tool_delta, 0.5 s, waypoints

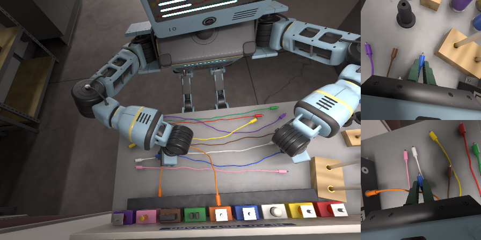R -173 684 150, -49 87 -2, -4 0 100, 12. L 346 688 162, 51 86 9, 16 1 -99, 12. Base. Camera 734, -13 91 40, 99 14 0

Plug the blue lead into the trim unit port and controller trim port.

R487571415527500452488 L514438450472500550488 B500500500
